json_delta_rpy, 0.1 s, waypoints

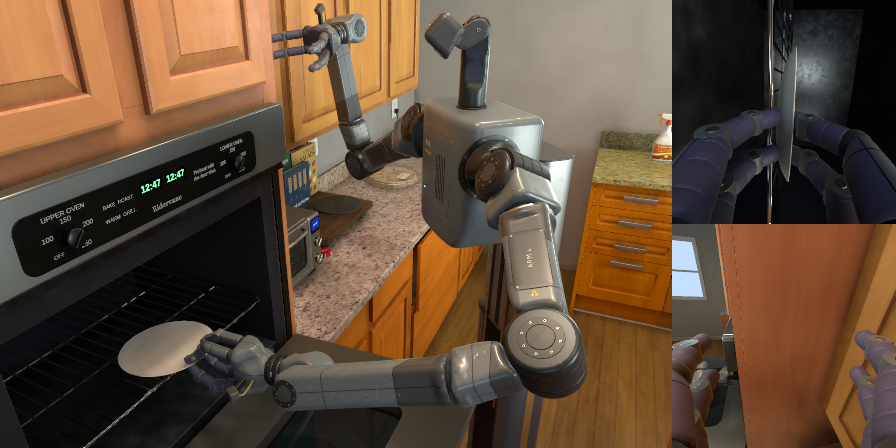R 421 -315 816, 78 61 -16, 63 -77 9, 151, tips 22 -87 176, 22 87 176, -22 87 176, -22 -87 176. L 707 164 273, 82 -56 -10, 8 -6 99, 0, tips 22 7 174, 22 -10 175, -22 -11 174, -22 6 175. Camera 574 1078 956, -17 -90 -41, -98 20 -4

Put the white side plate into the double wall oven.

{"right": {"position": {"x": -0.4, "y": 0.3, "z": 0.2}}, "left": {"position": {"x": -0.7, "y": 0.5, "z": -2.7}, "rotation": {"roll": -0.1, "pitch": -0.2, "yaw": 0.0}, "thumb": {"thumb_x": 0.0, "thumb_y": 1.1, "thumb_z": 0.0}, "index": {"index_x": 0.0, "index_y": -1.2, "index_z": 0.2}, "middle": {"middle_x": 0.0, "middle_y": -1.1, "middle_z": 0.1}, "ring": {"ring_x": 0.0, "ring_y": 1.1, "ring_z": 0.1}}}
